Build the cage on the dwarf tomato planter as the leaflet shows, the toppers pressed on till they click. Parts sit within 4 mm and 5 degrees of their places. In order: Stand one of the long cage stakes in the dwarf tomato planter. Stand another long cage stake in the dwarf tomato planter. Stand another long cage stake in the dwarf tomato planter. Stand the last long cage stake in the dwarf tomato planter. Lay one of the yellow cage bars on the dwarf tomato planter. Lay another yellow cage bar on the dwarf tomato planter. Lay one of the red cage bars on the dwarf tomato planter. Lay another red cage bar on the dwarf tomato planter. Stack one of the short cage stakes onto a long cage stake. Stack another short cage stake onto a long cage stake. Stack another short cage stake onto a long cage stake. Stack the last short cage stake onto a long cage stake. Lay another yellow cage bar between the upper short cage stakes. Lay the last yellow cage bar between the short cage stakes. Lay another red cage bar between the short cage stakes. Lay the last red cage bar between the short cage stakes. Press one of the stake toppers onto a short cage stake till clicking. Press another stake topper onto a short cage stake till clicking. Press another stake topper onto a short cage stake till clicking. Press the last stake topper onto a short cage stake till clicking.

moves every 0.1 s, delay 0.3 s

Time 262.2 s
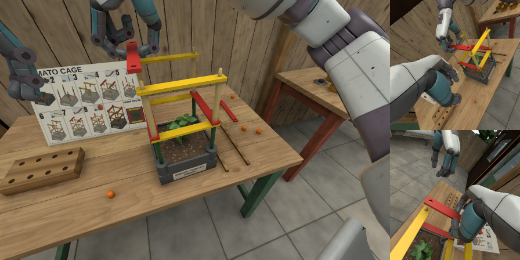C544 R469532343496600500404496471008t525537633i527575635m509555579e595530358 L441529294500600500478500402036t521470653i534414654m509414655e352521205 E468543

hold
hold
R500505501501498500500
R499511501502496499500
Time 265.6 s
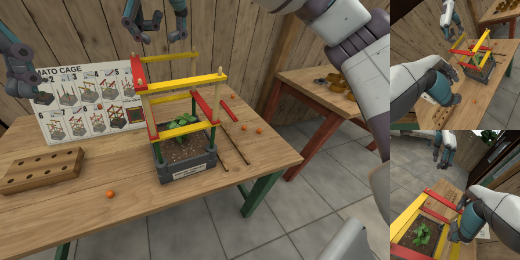C544 R485527359495600501405496468023t525528634i525588635m509554593e604530354 L441528294500600500478500402036t521470653i534414654m509414655e352520205 E468543

R538502540
R538505540500501499500
R535518537
R530529533e516509491
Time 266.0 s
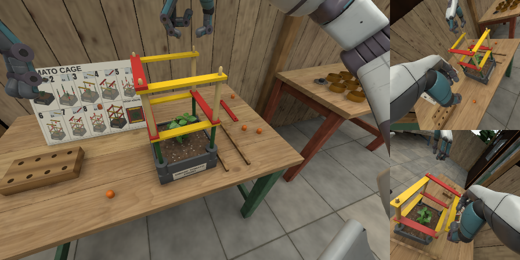C544 R501528376495600500405495469023t525528634i525588635m509554593e614533350 L441528294500600500478500402036t521470653i534414654m509414655e352520205 E468543

R525539528e517511490
R522544523e515512491
R521548521500501499500e516512490
R520548520
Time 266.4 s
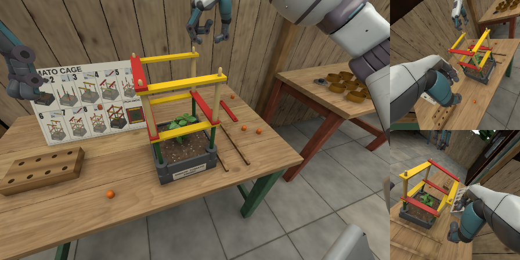C544 R516537391495600500405495470023t525528634i525588635m509554593e620536347 L441528294500600500478500402036t521470653i534414654m509414655e352521205 E468543

R520548520
R520547520500500500500
R520547520
R519547520
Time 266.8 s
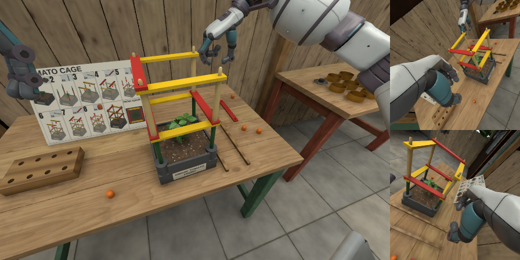C544 R524557400496600499404496471023t525528634i525588635m509554593e627541343 L441528294500600500478500402036t521470653i534414654m509414655e352520205 E468543

R520548520e505507496
R520548520
R520547520
R520548520500501500500
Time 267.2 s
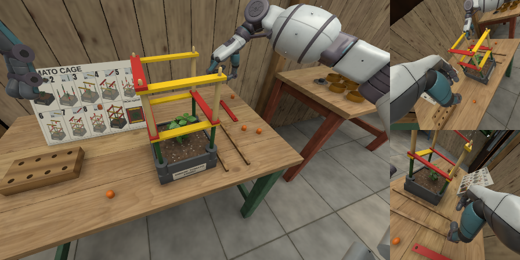C544 R533578409495600499404495471023t525528634i525588635m509554593e630547340 L441528294500600500478500402036t521470653i534414654m509414655e352520205 E468543

R520547520
R518545519e496510501
R514537515e495507503
R510526511
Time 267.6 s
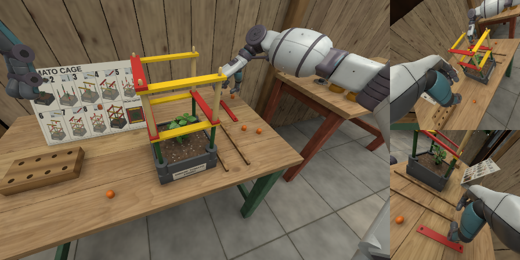C544 R542598418495600499404495472023t525528634i525588635m509554593e630551340 L441528294500600500478500402036t521470653i534414654m509414655e352520205 E468543

R506513505
R502503501
hold
hold
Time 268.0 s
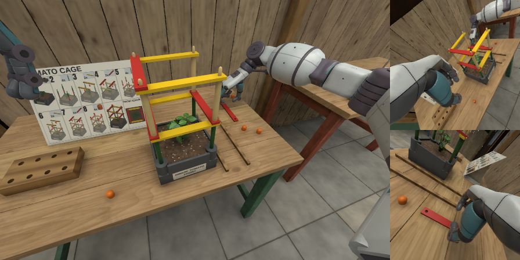C544 R547613424495600499404495472023t525528634i525588635m509554593e628555341 L441528294500600500478500402036t521470653i534414654m509414655e352520205 E468543

hold
R500511501
R501522501
R501527501
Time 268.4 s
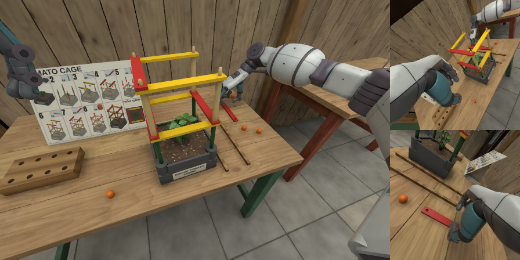C544 R547613424495600499404495472023t525528634i525588635m509554593e628555341 L441528294500600500478500402036t521470653i534414654m509414655e352520205 E468543

R500524500
R499518500
R500512500
R500505500
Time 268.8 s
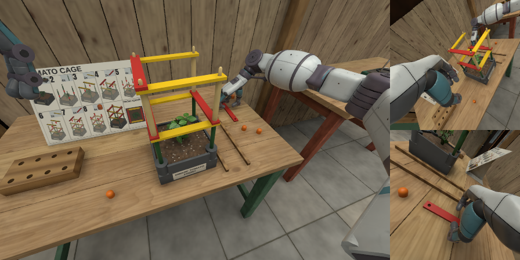C544 R548620425495600499404495472023t525528634i525588635m509554593e628558341 L441528294500600500478500402036t521470653i534414654m509414655e352520205 E468543

R500502499
R500502500500500499500
R500502500t500499500
hold
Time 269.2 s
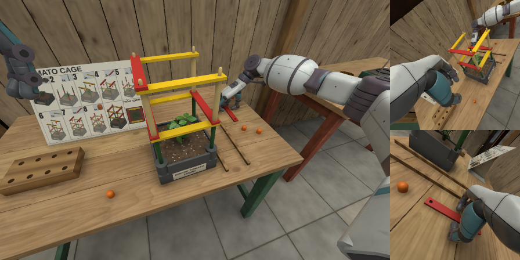C544 R548625425495600499404495472023t524528633i525588635m509554593e627560341 L441528294500600500478500402036t521470653i534414654m509414655e352520205 E468543

Ri500501500
hold
R500501500t500501500i500499500
Rt500504500i501496500
Rt500505500
Ri500495500
Ri500496500
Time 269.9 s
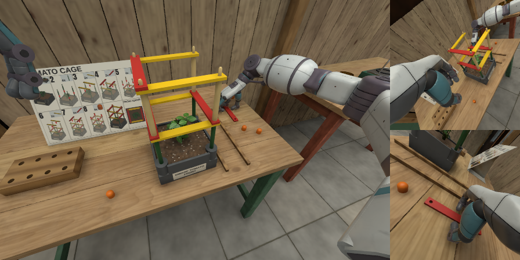C544 R548626425496600499404496472023t524528633i525588635m509554593e627560341 L441528294500600500478500402036t521470653i534414654m509414655e352520205 E468543

R500500500t500502500i500496500
Rt500502500i501496500
Rt500503500i501496500
Rt500503500i501496500
